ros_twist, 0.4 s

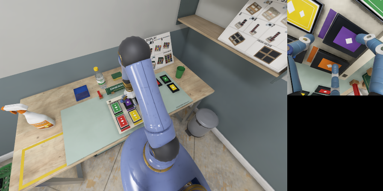R 466 -30 62, 1 -1 -100, 100 0 1, 92, tips 0 -54 147, 47 27 146, -46 27 146. Base. Camera 5 116 780, 52 -28 -81, -47 -88 0

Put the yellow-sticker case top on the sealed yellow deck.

twist: {linear: {x: -0.019, y: -0.219, z: -0.001}, angular: {x: 0.02, y: -0.01, z: -0.02}}
gripper: {position: 0.093}
thumb: {thumb_x: 0.000, thumb_y: 0.000, thumb_z: 0.000}
index: {index_x: 0.000, index_y: 0.000, index_z: 0.000}
middle: {middle_x: 0.000, middle_y: 0.000, middle_z: 0.000}
cmd_vel: {linear: {x: 0.000, y: 0.000}, angular: {z: 0.000}}
